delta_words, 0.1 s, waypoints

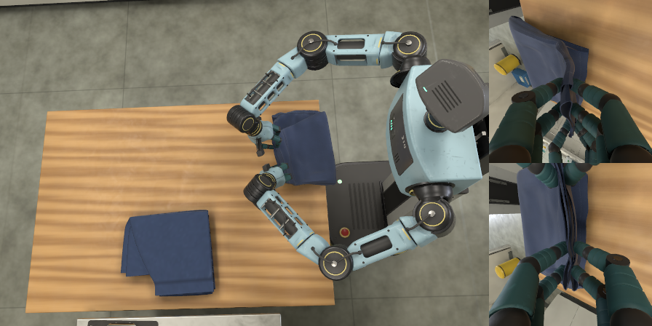R 29 1512 548, 46 89 -1, -88 46 -11, 1, tips 18 -7 132, 19 10 131, -19 7 132, -19 -10 133. L 49 1513 438, 33 82 47, -90 42 -11, 1, tips 18 5 132, 19 -13 133, -19 -12 133, -19 6 131. Base. Camera 2420, -5 95 30, 100 5 0

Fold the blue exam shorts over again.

R left 22 down 48 near 4 tipright 2 close 1t500520490i500473485m500473485r500530483 L left 22 down 46 near 4 tipright 2 close 1t500482490i500531483m500531483r500476486 B500500500
